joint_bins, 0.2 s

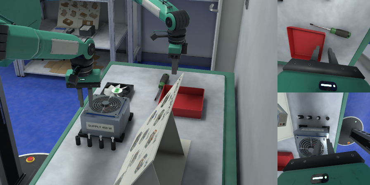R joints 111 43 -124 126 -89 65 155, 453 -185 135, 1 1 -100, -97 -23 -1, 20. L joints 89 25 -98 71 92 -82 47, 715 149 128, 0 0 -100, -1 100 0, 30. Torso joints 681. Base. Camera 859 -1146 795, -19 84 -52, 98 22 0

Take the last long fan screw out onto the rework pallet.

124 127 126 127 123 126 130 39 128 128 128 128 128 128 128 70 128 128 128 128
